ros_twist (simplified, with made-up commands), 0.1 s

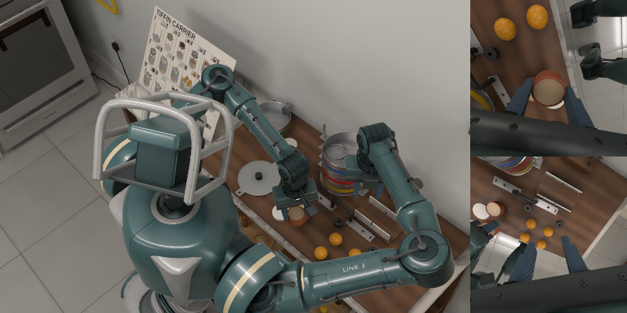R 443 -174 251, 2 -1 -100, 63 -77 1, 40. L 344 -27 101, 1 -1 -100, -86 51 -1, 49. Base. Camera -217 -587 1378, 36 51 -78, 74 -67 -10

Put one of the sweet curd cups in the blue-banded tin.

right_twist: {linear: {x: -0.078, y: -0.222, z: 0.071}, angular: {x: 0.02, y: 0.00, z: -0.97}}
right_gripper: {position: 0.040}
left_twist: {linear: {x: 0.057, y: 0.006, z: 0.212}, angular: {x: 0.06, y: -0.03, z: 0.17}}
left_gripper: {position: 0.039}
cmd_vel: {linear: {x: 0.000, y: 0.000}, angular: {z: 0.00}}
